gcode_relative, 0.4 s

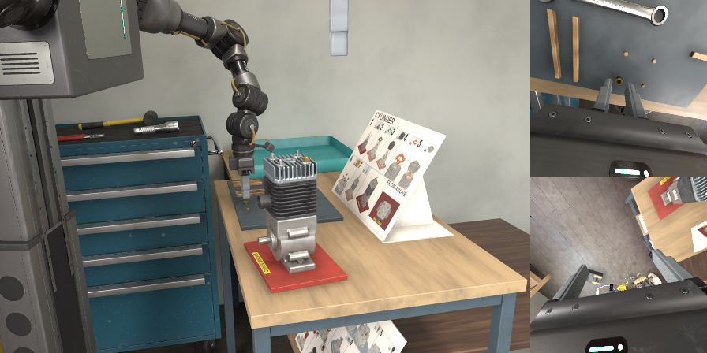R 585 -293 498, 0 0 -100, 0 100 0, 110. L 328 400 50, 0 0 -100, 28 -96 0, 23. Base. Camera 567 -980 518, -12 95 -29, 99 12 -4

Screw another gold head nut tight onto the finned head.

T2 G91 G1 X-0.6 Y-0.3 Z-19.8 A0.0 B0.0 C0.8 S23.5
